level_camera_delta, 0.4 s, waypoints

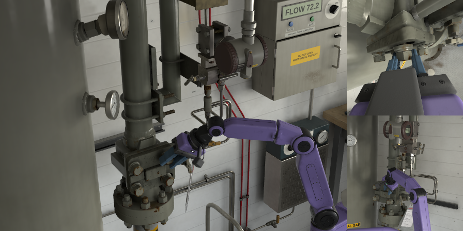R -48 975 1579, -69 69 21, 70 58 42, 31. Camera 2285, -1 46 89, 100 3 0

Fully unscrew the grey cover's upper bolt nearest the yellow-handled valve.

R496513500504500491470
